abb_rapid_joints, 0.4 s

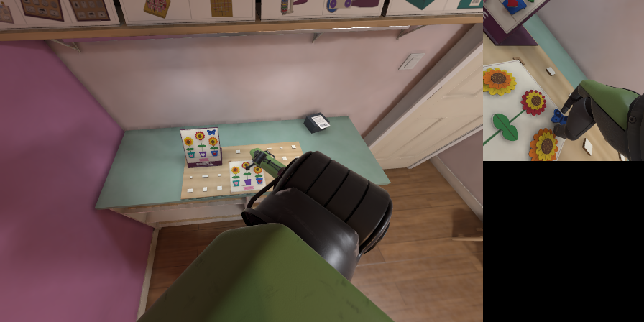R joints -3 30 61 -31 34, 400 -494 32, -6 -18 -98, 88 -48 3, 16, tips 16 25 124, 15 68 125, 7 44 68, -10 41 61. Torso joints 925. Base. Head -46 57. Camera 98 -51 867, 37 -39 -84, -72 -69 0
MoveAbsJ [-2.5,30.2,61.1,-30.5,34.3], vmax, fine, tool0;
g_MoveTo 16.2;
Set_thumb [15.8,24.6,124.4];
Set_index [14.9,68.1,125.4];
Set_middle [6.7,43.6,68.3];
Set_ring [-9.8,41.4,60.8];
Set_torso [925.5];
Set_base [0.0,0.0,0.0];
Set_head [-46.3,57.5];

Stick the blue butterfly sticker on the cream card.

MoveAbsJ [-4.1,30.7,63.4,-30.8,35.6], vmax, fine, tool0;
g_MoveTo 21.5;
Set_thumb [15.7,20.1,124.6];
Set_index [14.9,71.9,125.6];
Set_middle [6.6,43.6,68.5];
Set_ring [-9.8,41.4,60.9];
